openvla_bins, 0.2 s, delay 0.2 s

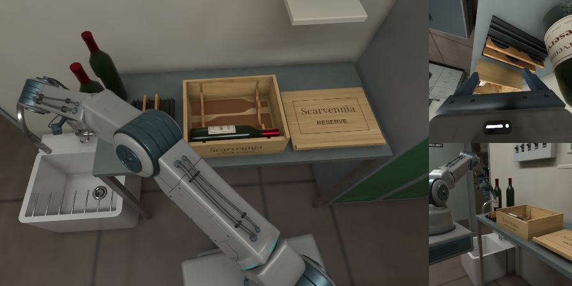R -289 -60 787, 55 23 80, -51 -67 54, 100. Base. Camera 824, -1 -47 -88

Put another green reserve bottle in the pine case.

111 133 131 144 128 105 232 128 128 128
